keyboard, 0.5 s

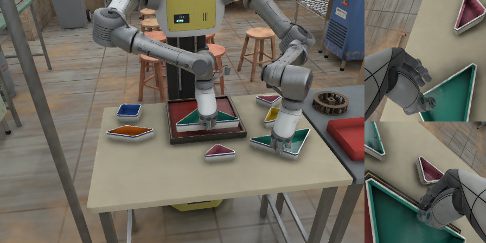R 69 673 970, -5 93 36, 9 36 -93, 0, tips 17 41 134, 26 57 136, 8 57 135, -11 47 60. L 307 672 853, 25 88 40, 47 -47 75, 32, tips 15 -26 134, 26 -74 135, 6 -75 135, -11 -43 71. Base. Camera 746, -2 56 83, 100 4 0

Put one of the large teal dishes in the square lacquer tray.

R> f16 s6 thumb -1 1 0 middle 0 0 1
